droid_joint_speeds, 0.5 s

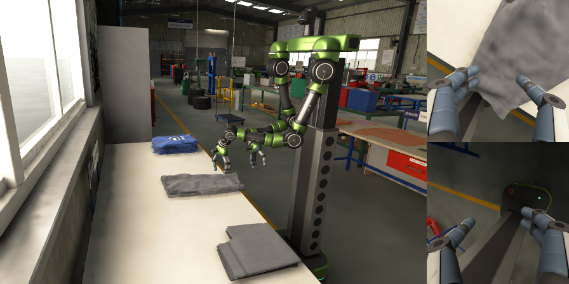R joints 2 -27 108 67 -100 75, 241 -59 96, -10 48 -87, 20 -85 -49, 80, tips 0 -49 146, 12 48 147, -12 48 147. L joints -27 10 87 16 -68 138, 527 -6 115, 6 17 -98, 44 -89 -13, 64, tips 0 41 146, 12 -40 147, -12 -40 147. Torso joints 758. Base. Camera 1069 1465 746, -30 -91 -28, -95 31 3

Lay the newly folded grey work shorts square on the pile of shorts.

[0.19, 0.06, -0.24, 0.22, -0.02, -0.16, 0.37, 0.000, 0.000, 0.000, 0.000, 0.000, 0.000, 0.000, 0.000, 0.000, 0.13, -0.35, 0.32, 0.31, 0.30, -0.18, 0.49, 0.000, 0.000, 0.000, 0.000, 0.000, 0.000, 0.000, 0.000, 0.000, 0.000, 0.000, 0.000, 0.000]
